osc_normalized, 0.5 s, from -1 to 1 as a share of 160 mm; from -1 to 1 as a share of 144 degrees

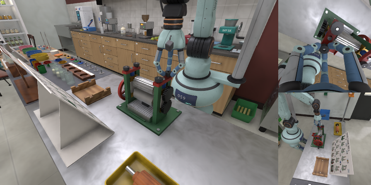R 340 35 229, -1 0 -100, -3 -100 0, 22, tips 0 -20 146, 16 9 146, -16 10 146. Base. Camera 751 278 424, -61 -59 -52, -69 72 -1

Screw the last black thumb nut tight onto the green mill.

[0.004, -0.001, -0.001, -0.005, 0.001, -0.435, 0.71, 0.000, -0.068, 0.026, 0.083, 0.053, 0.042, -0.068, 0.064, 0.038, 0.000, 0.000, 0.000]
